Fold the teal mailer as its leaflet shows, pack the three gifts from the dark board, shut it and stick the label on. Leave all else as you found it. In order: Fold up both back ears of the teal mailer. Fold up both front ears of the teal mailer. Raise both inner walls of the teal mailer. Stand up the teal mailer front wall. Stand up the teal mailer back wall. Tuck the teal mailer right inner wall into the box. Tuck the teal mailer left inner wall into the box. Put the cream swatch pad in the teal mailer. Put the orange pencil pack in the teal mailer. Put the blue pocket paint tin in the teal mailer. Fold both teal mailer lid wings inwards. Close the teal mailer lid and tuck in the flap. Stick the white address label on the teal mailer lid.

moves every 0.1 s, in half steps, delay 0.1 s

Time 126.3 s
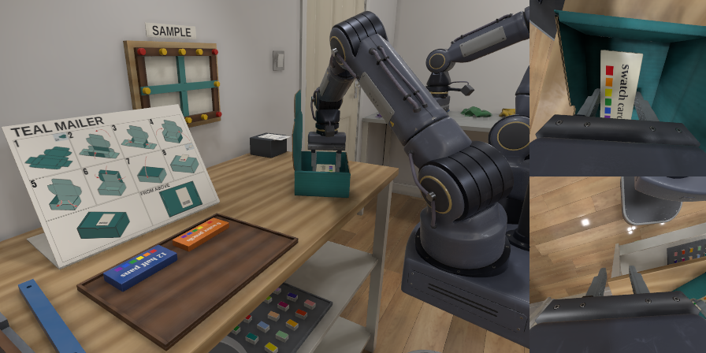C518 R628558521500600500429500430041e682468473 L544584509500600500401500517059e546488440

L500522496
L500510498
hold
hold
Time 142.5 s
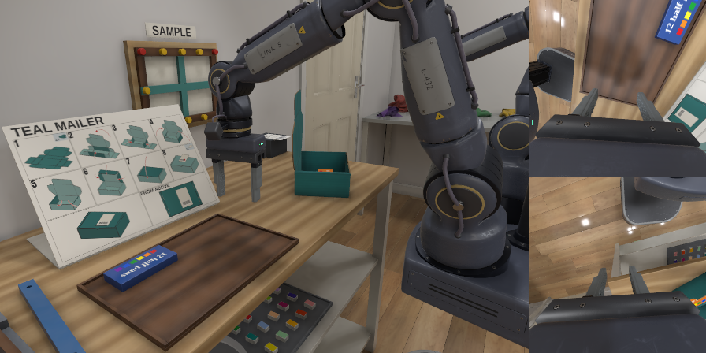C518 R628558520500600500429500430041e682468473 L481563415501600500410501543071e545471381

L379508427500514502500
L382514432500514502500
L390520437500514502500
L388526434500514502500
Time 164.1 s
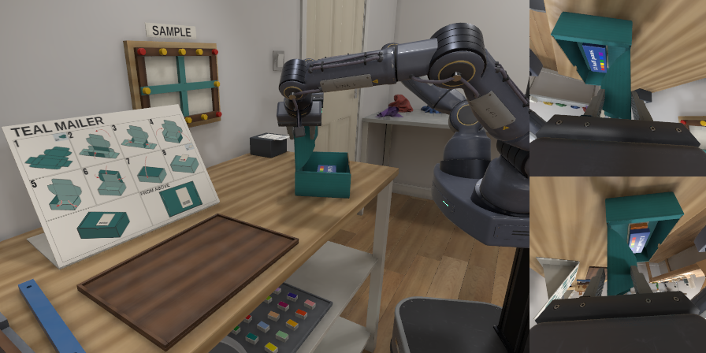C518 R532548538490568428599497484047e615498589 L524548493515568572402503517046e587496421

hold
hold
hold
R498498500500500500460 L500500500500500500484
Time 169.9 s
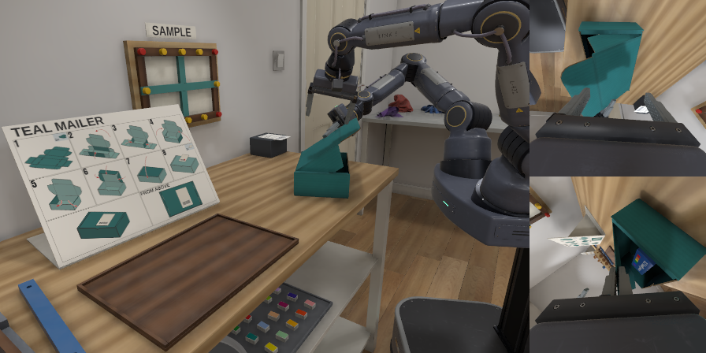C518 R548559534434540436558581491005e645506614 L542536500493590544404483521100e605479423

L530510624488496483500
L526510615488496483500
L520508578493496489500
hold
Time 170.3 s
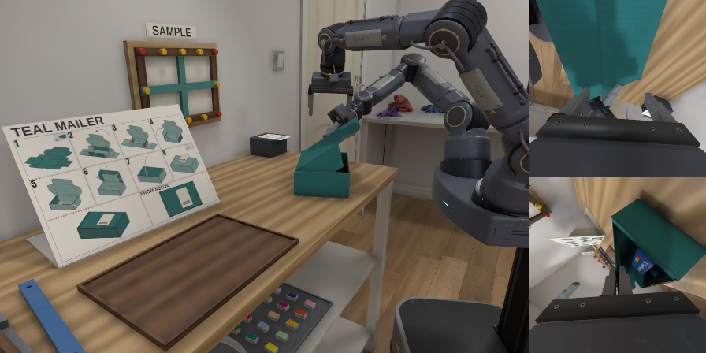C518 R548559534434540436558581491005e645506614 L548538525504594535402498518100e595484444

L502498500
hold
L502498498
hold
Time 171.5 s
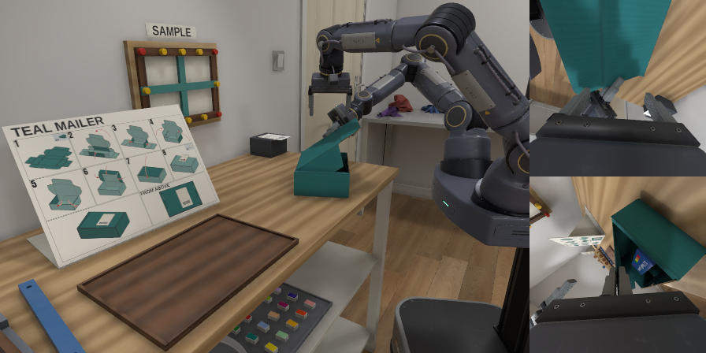C518 R548559534434540436558581491005e645506615 L549539529505594534401500517100e594485447

L515518495500502500500
L525536492
L527542493
L525540494
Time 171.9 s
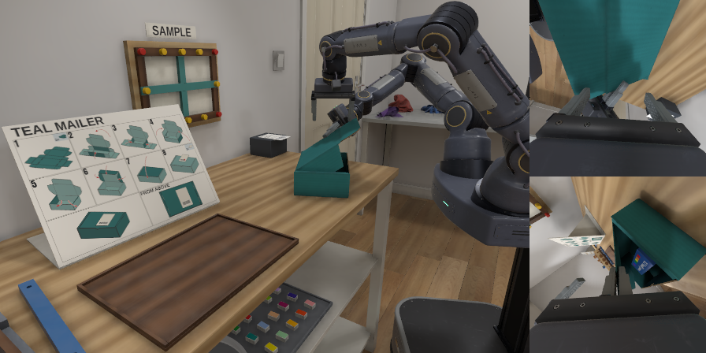C518 R548559534434540436558581491005e645506615 L552544529506594534402500518099e594484446

L519542494
L513546495
L500546498499500508500
L488544501502500518500
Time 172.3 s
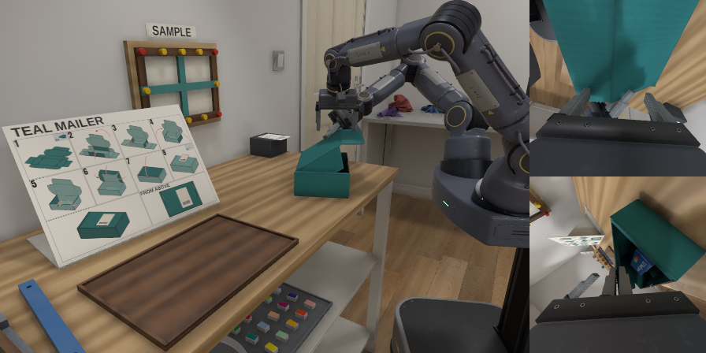C518 R548560534434541436558581492005e645507615 L554552528506594534402500517099e594484444

L469536505503502526500
R502494498 L459526506503502528500
R506500497497500508500 L467522505504500522500
R511508495498500516500 L484522500503500514500
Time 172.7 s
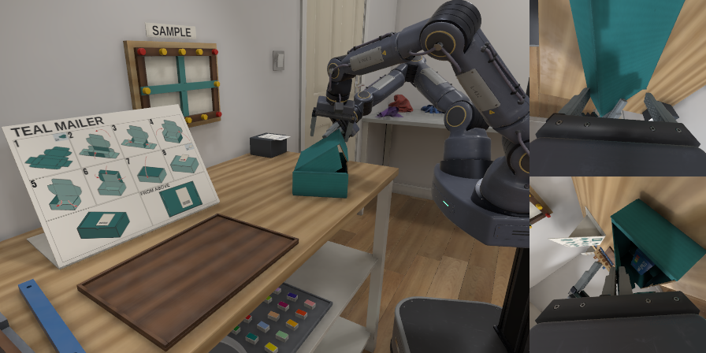C518 R548559534433540437557582491005e645506614 L548558529491593536403484518100e595484444

R515516495500498522500 L496522498
R517518496502498524500 L504522496
R517520496501498526500 L508518497
R515520493502498524500 L513514495
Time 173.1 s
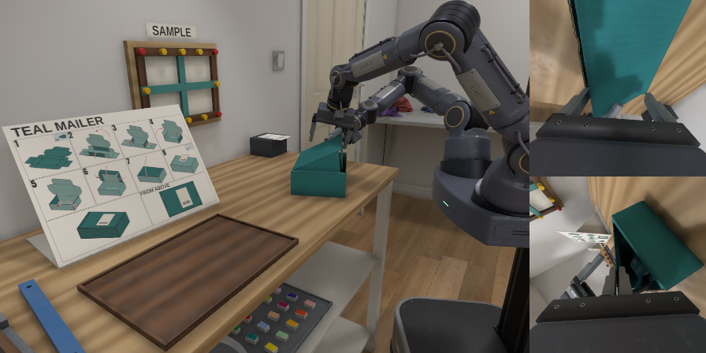C518 R549563534427530438543590493005e646518620 L549563529488592537404480518100e594484444

R513514495500496516500 L523500492
R509506495 L529484489
L522464480
L507452473498500500500
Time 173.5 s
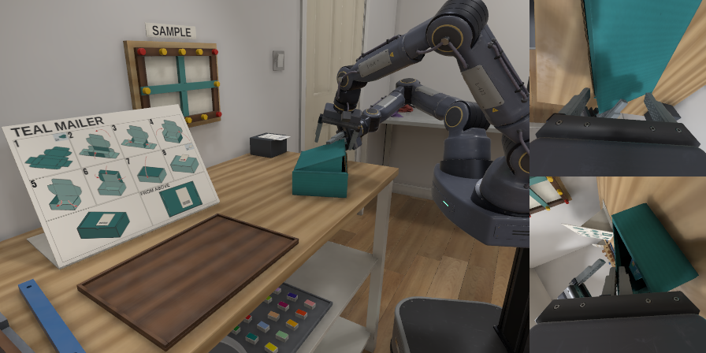C518 R550565533426524438534594495005e647530624 L554563528487592537404479518100e597482442

L485460468492498495500
L471480471485498488500
L456502475476498481500
L450514477472498481500
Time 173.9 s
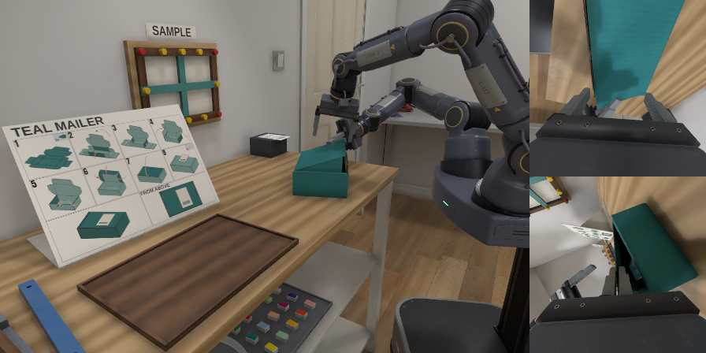C518 R551565533426524438534594495005e647530624 L549556522492595530403486518100e598481440

R502500498498500500500 L456520473469498485500
L473516469471498491500
L485516466472498497500
L495514465478498502500
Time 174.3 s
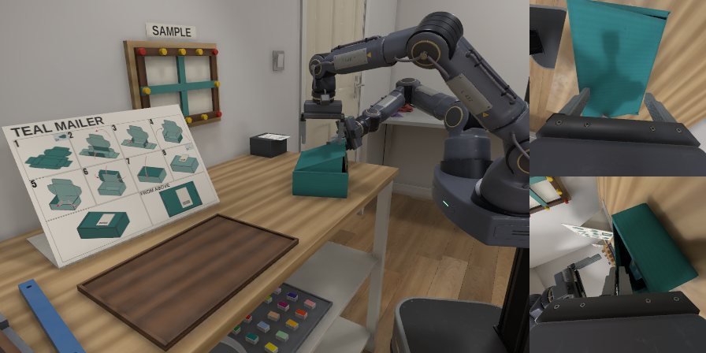C518 R551565533426524438534594495005e647530624 L541560516502600509402500518100e590488451

L500508476486500503500
hold
hold
L500502496
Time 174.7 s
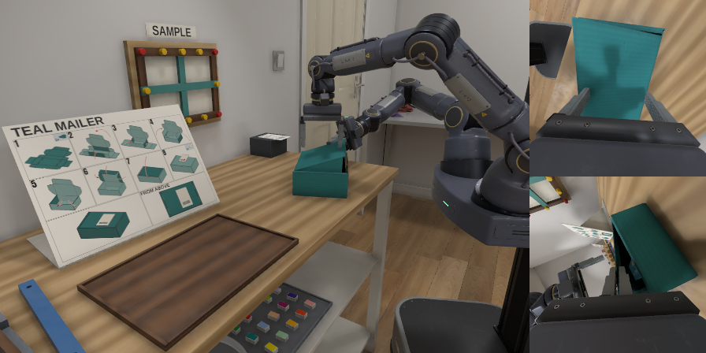C518 R551565533426524437534594495005e647530624 L541561513501600500402501518100e590488454

hold
hold
R502498498498500500520
hold
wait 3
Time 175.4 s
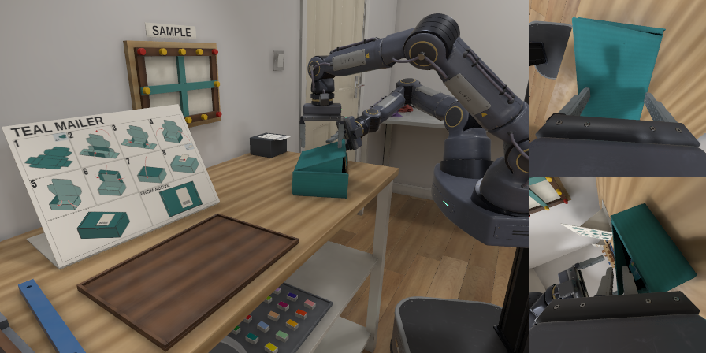C518 R551565534426524438534594495023e647530624 L541561513501600500402501518100e590489454

hold
R505494507
R510490523
R516486544
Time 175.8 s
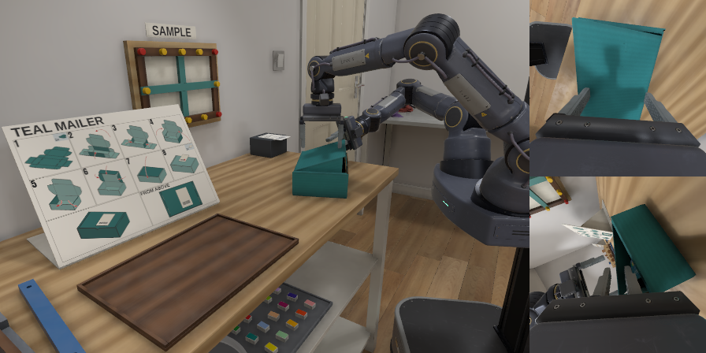C518 R551565535426524437535594494025e648531624 L541561513501600500402501518100e590489454

R520486556
R513490568502506500500 L502508498
R496492576502518502500 L506520499502502502500
R474494582504532502500 L508528499
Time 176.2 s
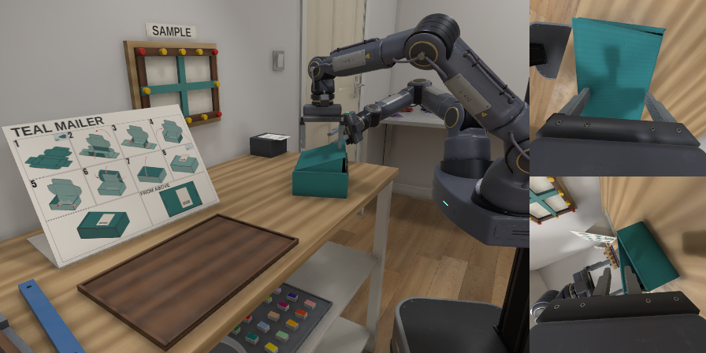C518 R554562548424524440534594494025e660531626 L541562512501600500402501518100e590489454

R452496592508546503500 L506530499500502502500
R435498604510558503500e474442483 L504530498
R428500613512566503500e452444479 L504530498
R428506613512564505500 L502526498
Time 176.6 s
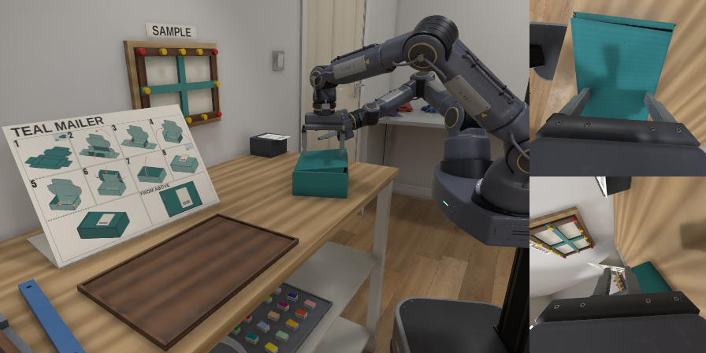C518 R543562568407524471529595488025e662523625 L542569513500600500402500519100e589489453

R431514602511554507500 L502522498
R435528584511538509500e431520491 L502514498
R437544562511520513500e441560502
R452544539509508513500e461574508 L500490496500498500500
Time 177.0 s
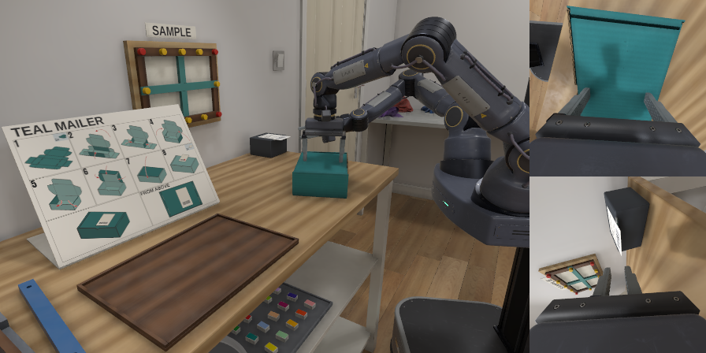C518 R529566589402520505519597487025e649521622 L542572513499600500402499519099e589490454

R476528518e483548506 L497466492500496498500
Re496514502 L485450470500488498500
R502496496502500500500 L466454440500474500500
L448464418500462500500
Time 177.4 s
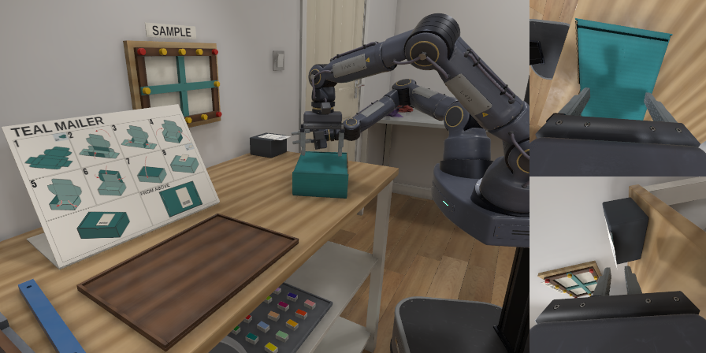C518 R524571593401515507514598490025e644531623 L540566509500600500401500513100e590489452

L439470407500456500500
L452478423500464500500
L476488459
hold
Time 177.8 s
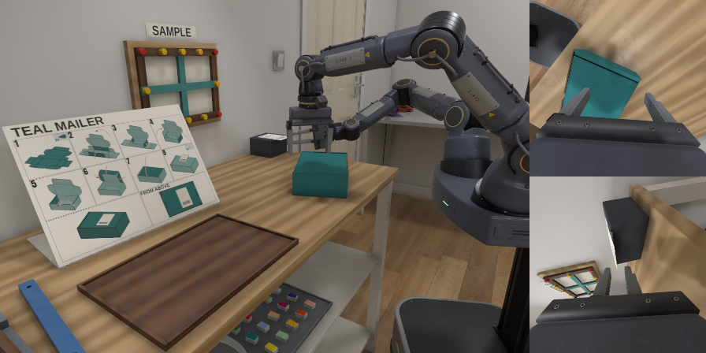C518 R524571593401515508514598490025e644531623 L529561492500600500401500486100e590488445

hold
L502500498
hold
hold
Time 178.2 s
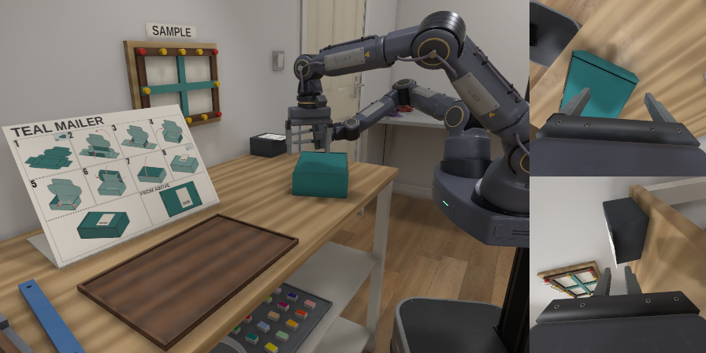C518 R524571593401515508514598490025e644531623 L528560492500600500401500486100e590488445

hold
hold
hold
R502496496
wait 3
R483500508 L502498498500500500460
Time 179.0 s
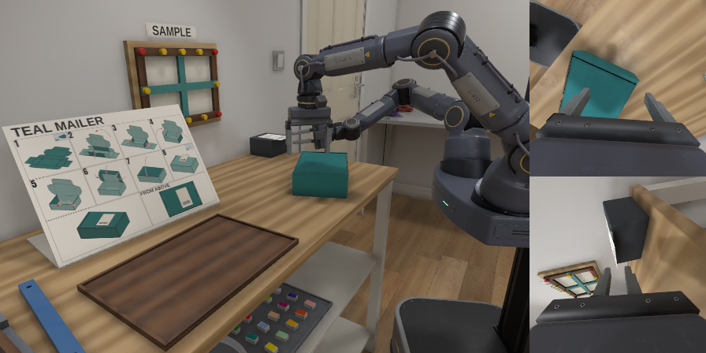C518 R524571592401515508514598490025e644531623 L528560492500600500401500486100e590488445

R468502519 L502498498500500500460
R466502523 L502500498500500500460
R474498517 L502500498500500500460
R480496514 L502498498502498500460
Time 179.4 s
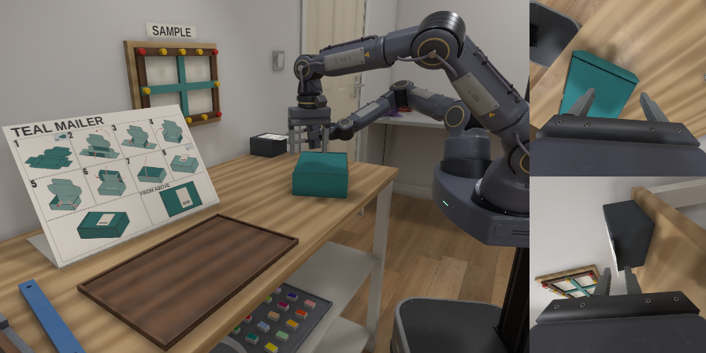C518 R518572596401515507514598490025e641532623 L528561492500600499401500486075e590488445

R485496511e488508497 L502498498502500500460
R491496505e494510499 L500498498500500500460
L500498498500500500460
hold
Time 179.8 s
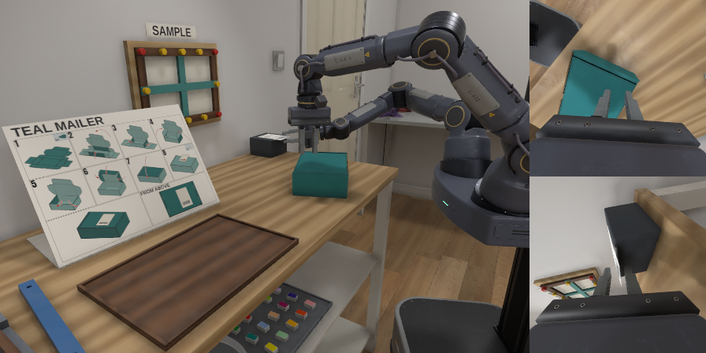C518 R515572598401515507514598490025e640533622 L528560492500600500401500486018e590488445

R502498498
hold
hold
R502498498500502500476
hold
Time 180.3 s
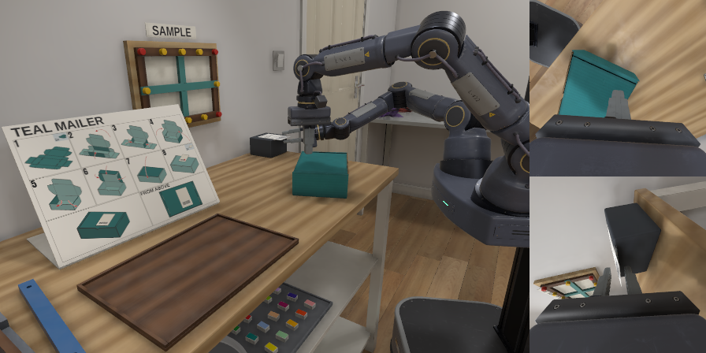C518 R515572599401515508514598490025e640534622 L528560492500600500401500486000e590488445

hold
hold
hold
L502500498
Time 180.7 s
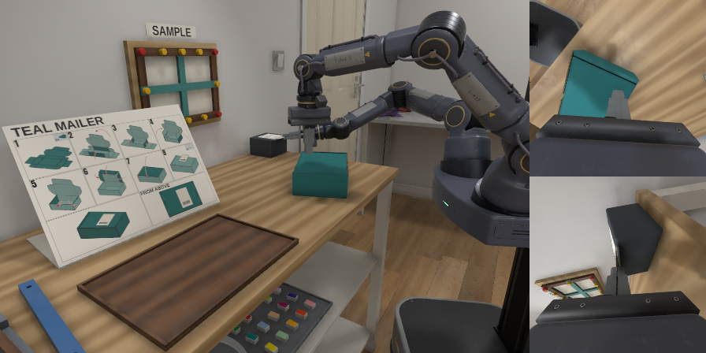C518 R515571598401515508514599490000e640533622 L528560492500600500401500486000e590488445

R504492496
R509474493
R515454487
R524444482
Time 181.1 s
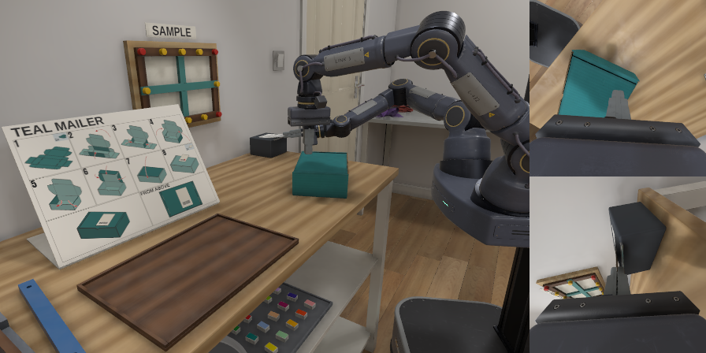C518 R516568598401515508514598490000e640531622 L528561492500600500401500486000e590488445

R531440475500498500500e521442490
R535440467e527444491
R543448450500494500500
R550464425500490500500
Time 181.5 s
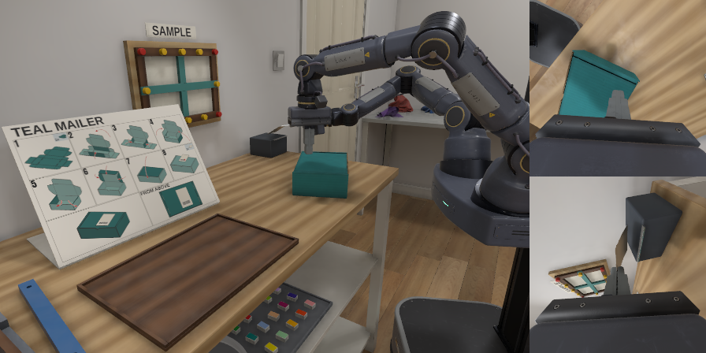C518 R522556592401515507514598490000e645518620 L528560492500600500401500486000e590488445

R556482401500484500500
R560494383500480500500e503488494
R561500376500478500500e494498497
R561502376500478502500e482500494
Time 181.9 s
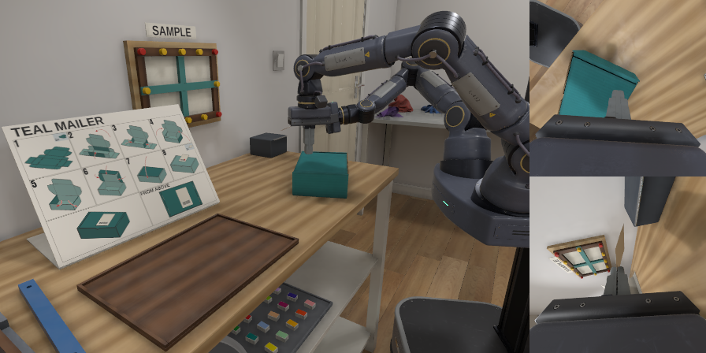C518 R534553571401515495516598492000e648510617 L528560492500600500401500486000e590488445

R561502372500476502500e473500491
R561504374500476500500e463502488
R557506373500478500500e446506482
R552510367500480500500e420514472
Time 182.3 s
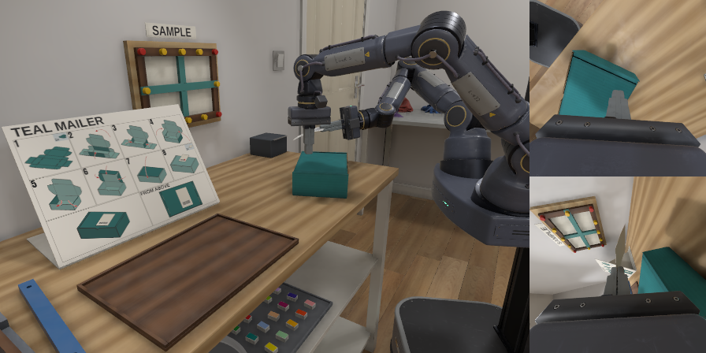C518 R547554544403515479516598494000e643510616 L528560492500600500401500486000e590488445

R531516372500486500500e394526457
R509524374500492500500e371518427
R495522409e399508429
R497510453502498500500e452502461
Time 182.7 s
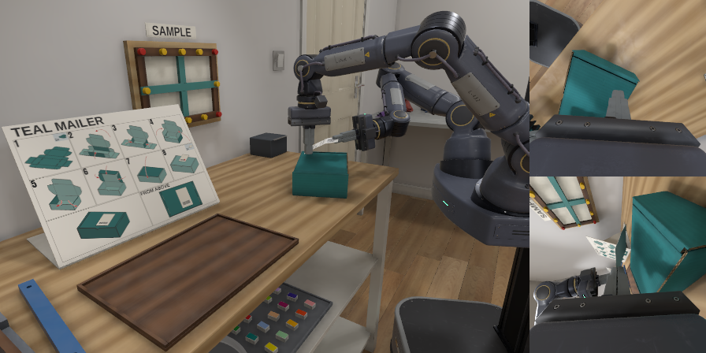C518 R551558518406515470517598496000e621514606 L528561492500600500401500486000e590488445

hold
hold
hold
hold
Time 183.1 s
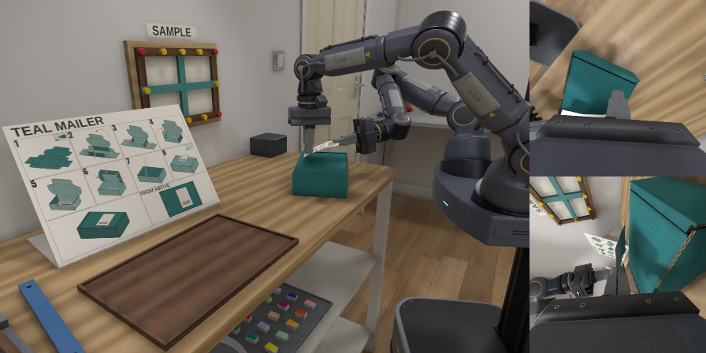C518 R551559515406515470517599496000e615514601 L529560492500600500401500486000e590488445

R502510500500502500500 L509506545
R502522500 L519512592
R506530501 L524516615
R508528499 L524518601
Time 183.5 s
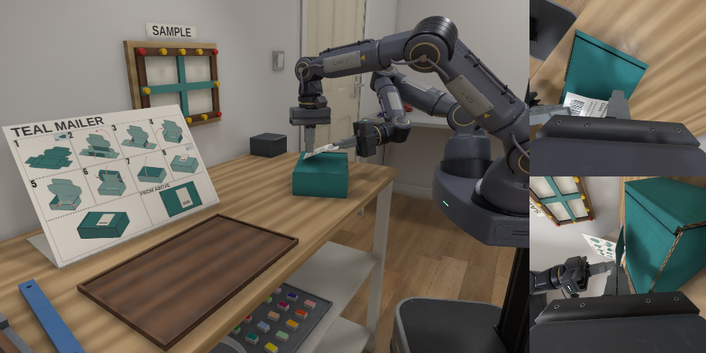C518 R551562515405515471517598496000e614516601 L531562504500600500401500486000e589490451

R513528495e486536503 L520526578
R513526495 L511532547
R508516497 L504532519
L502530504
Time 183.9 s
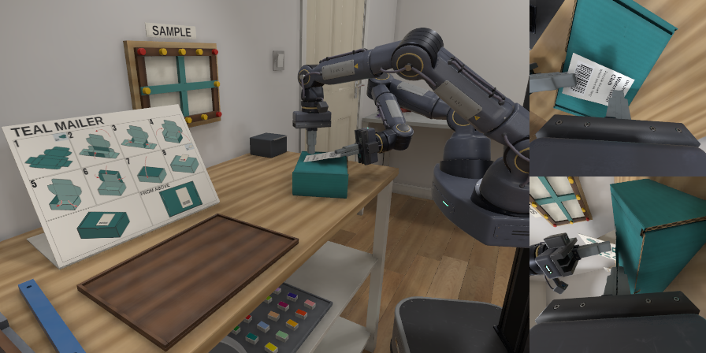C518 R553568515406515471517598496000e611523601 L534568519500600500401500486000e587495462

L502524498
L502518498
L502508498
hold
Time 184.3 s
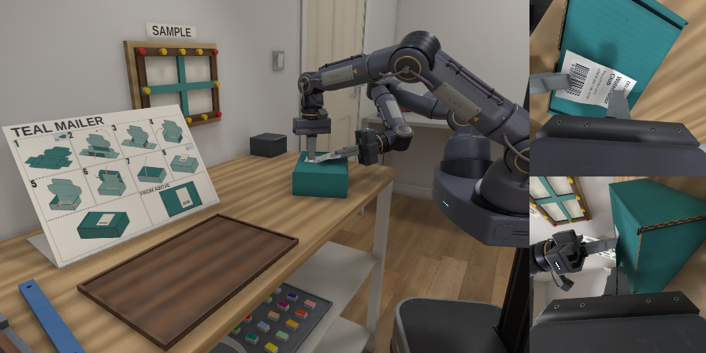C518 R553568515405515471517598496000e610523601 L534572519500600500401500486000e586496463

hold
R502498498500500500512
hold
hold
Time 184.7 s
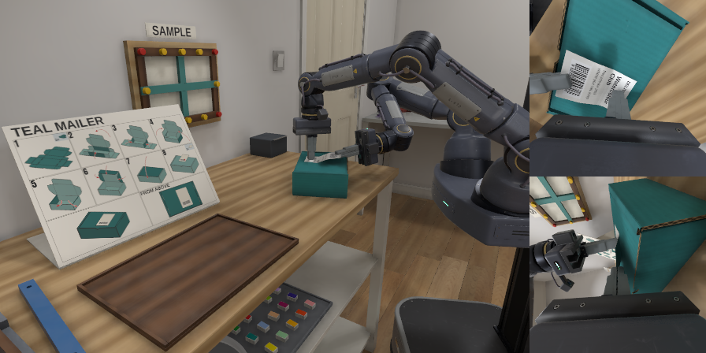C518 R553568515406515471517598496000e610523601 L534572519500600500401500486000e586496463

hold
hold
hold
R514496501
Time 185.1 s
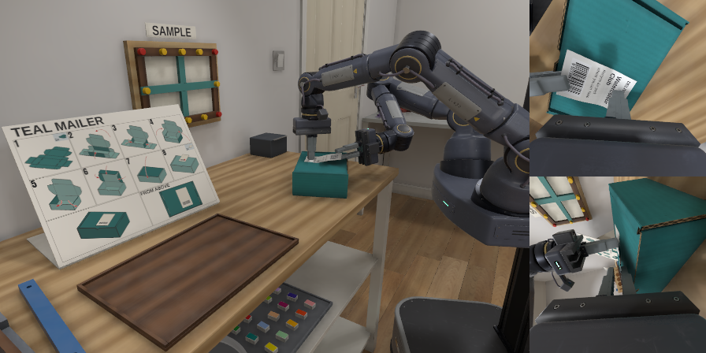C518 R553568514406515471517598496013e610523601 L534572519500600500401500486000e586496463

R534490503
R554484503e511490507
R562480506e513490509
R544486504e508492505 L500498496
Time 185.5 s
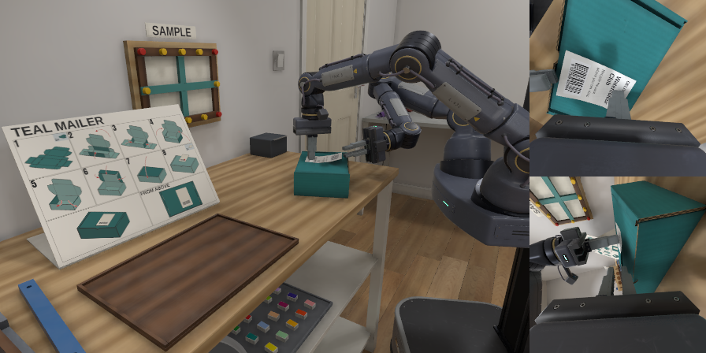C518 R561566515406515471517598496013e612522602 L534572519500600500401500486000e586496463

R520492502 L502488496
R504498498 L523484492
L555490490
L560502488
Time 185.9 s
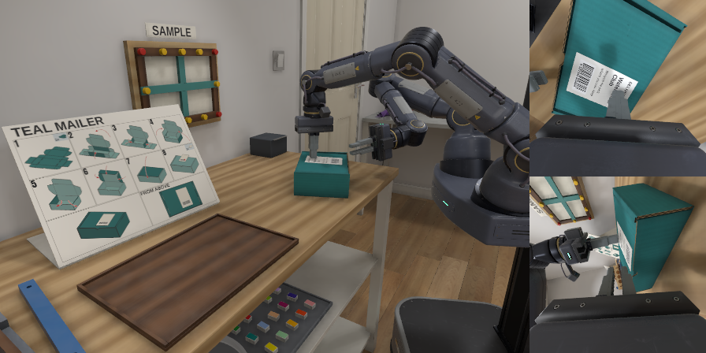C518 R565565516406515471517598496013e613520602 L537571518500600500401500486000e587494462

L535514492
L508518497
hold
L502498498
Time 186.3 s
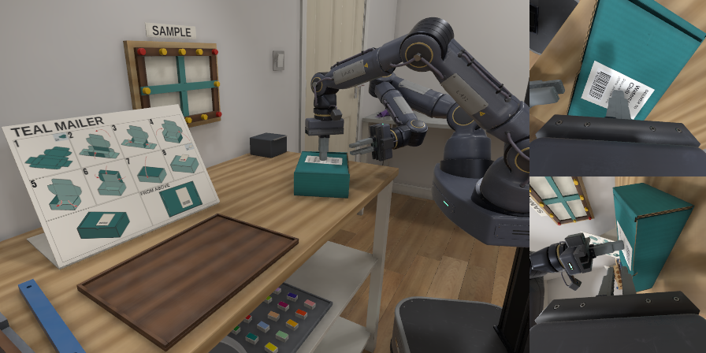C518 R565565516406515471517598496013e613520602 L543573517500600500401500486000e590490459

L504486498
L523482494
L556488488
L560500486
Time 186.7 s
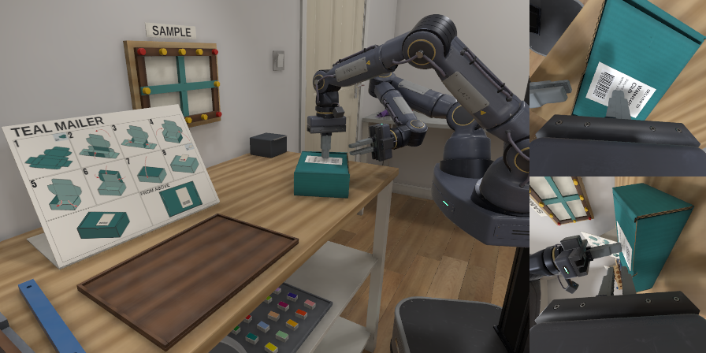C518 R564565516406515471517598496013e613520602 L546571517500600500401500486000e591488458

L533508493
L508512499
L500514500
L500510498
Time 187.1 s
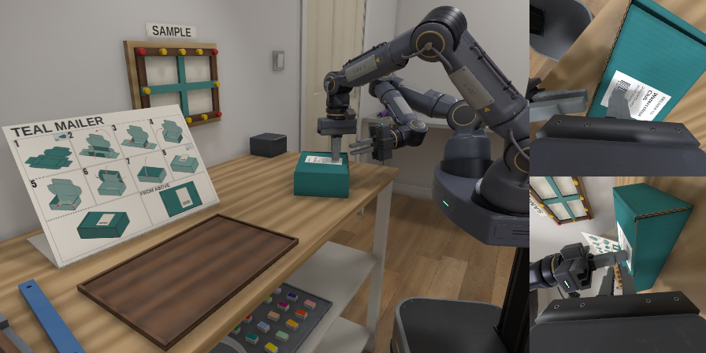C518 R565565516406515471517598496013e613520602 L552573516500600500401500486000e594485455

hold
L502492498
L502472498
L502462498
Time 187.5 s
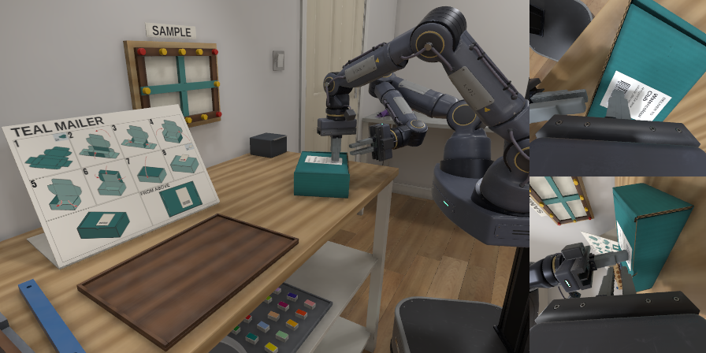C518 R565565516406515471517598496013e613520602 L552572515500600500401500486000e594485455

hold
L502494498
hold
hold
R513484507499500492540 L517488451500500500540e514484457
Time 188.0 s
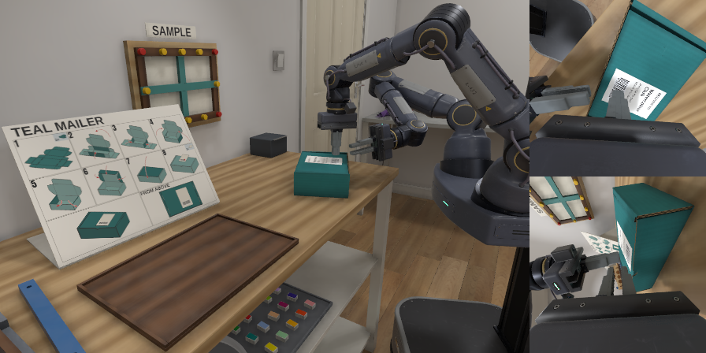C518 R565565516406515471517598496013e613520602 L552568515500600500401500486000e595483455

R523470514496500481540 L532476405500500502540
R531462513496500478540 L540468379500500502540
R531466515494500477540 L542470382500502500540
R528466517494500475540e608408501 L540472381500500498540
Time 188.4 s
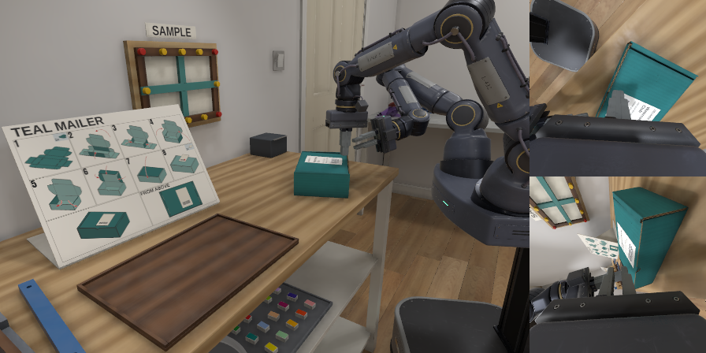C518 R568560518408524471527596494015e623508604 L558564500499600500401499486000e603477442

R528466517496500476531 L540472385500500498540
R528464517496500478500 L538472381498500500535
R529468515496500479500 L540472381
R517480508497500486500 L540472385
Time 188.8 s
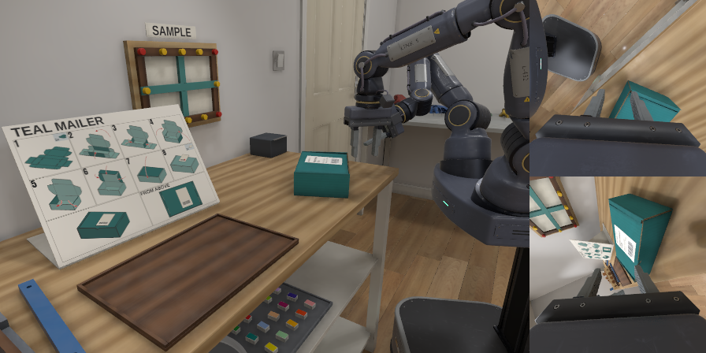C518 R574553522413539470543590491061e649487601 L566558475500600500401500486054e619470425

L540470383
L538472385
R502500500 L537474393
L525482432
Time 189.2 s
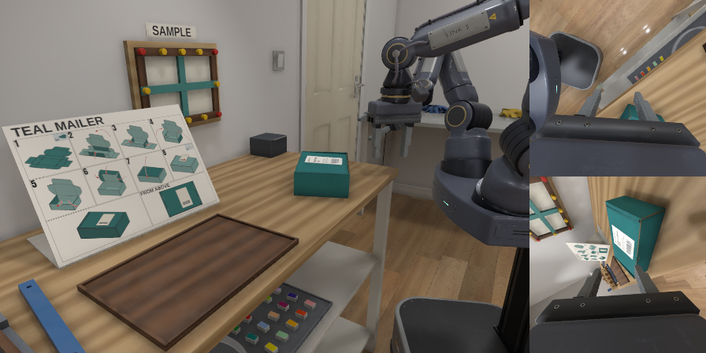C518 R576550523416544469549586489061e660480596 L574553450500600500401500486060e639467417

L511494475
hold
hold
hold
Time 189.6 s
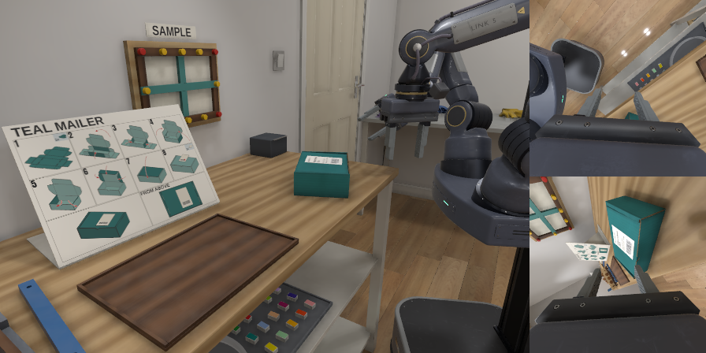C518 R576550523416544469549587489061e660480596 L577551441500600500401500486060e646467416

hold
hold
hold
R502500500 L502498502
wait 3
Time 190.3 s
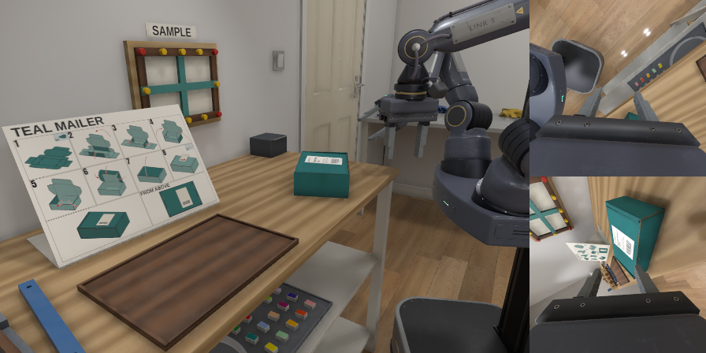C518 R576550523416544469549587489061e660480596 L577551442500600500401500486060e646467416

hold
hold
hold
hold
